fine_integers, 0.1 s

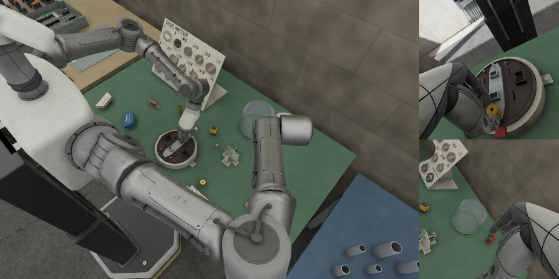R 525 -438 312, 0 0 -100, 87 50 0, 54, tips 11 2 134, 16 99 135, 7 47 80, -11 43 71. L 431 -81 67, 1 1 -100, 95 32 1, 10, tips 16 -33 133, 17 -71 135, 7 -47 70, -11 -45 61. Base. Camera 28 -598 1044, 39 36 -84, 68 -73 1
52534,-43805,31169,-15664,-27172,-15,5434,1073,241,13363,1638,9920,13539,686,4669,8016,-1076,4340,7091,43098,-8050,6717,-18313,-25504,-193,970,1575,-3291,13307,1709,-7096,13467,687,-4666,7028,-1093,-4460,6150,0,0,0

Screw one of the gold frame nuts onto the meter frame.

52480,-43859,31199,-15671,-27176,-9,5453,1070,226,13364,1641,9935,13538,687,4713,7996,-1077,4345,7034,43063,-8003,6735,-11482,-29251,-25,886,1593,-3298,13299,1707,-7046,13451,684,-4665,7038,-1095,-4457,6158,-5,7,5
